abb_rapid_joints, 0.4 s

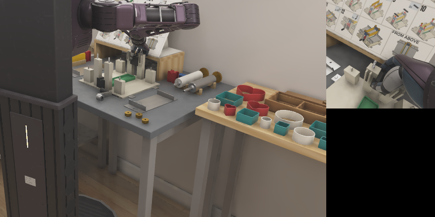R joints 92 48 -116 125 29 -56 120, 484 -80 923, 9 39 -92, 98 -18 2, 24, tips 13 19 105, 18 56 105, 3 56 105, -11 54 102, -23 53 92. Torso joints 671. Base. Camera -1036 -795 1415, 86 31 -40, 37 -92 8
MoveAbsJ [92.3,47.5,-116.1,124.8,29.3,-56.4,120.3], vmax, fine, tool0;
g_MoveTo 23.8;
Set_thumb [13.1,19.4,104.6];
Set_index [17.6,56.0,105.3];
Set_middle [3.0,55.6,105.3];
Set_ring [-10.9,53.9,102.1];
Set_little [-22.6,52.8,91.9];
Set_torso [671.3];
Set_base [0.0,0.0,0.0];

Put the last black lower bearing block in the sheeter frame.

MoveAbsJ [91.3,47.5,-116.0,124.3,28.2,-56.3,120.7], vmax, fine, tool0;
g_MoveTo 8.8;
Set_thumb [11.0,37.6,99.5];
Set_index [16.6,47.0,103.3];
Set_middle [4.0,52.6,105.3];
Set_ring [-10.4,49.9,100.7];
Set_little [-23.6,51.8,91.9];
Set_base [0.0,0.1,0.0];
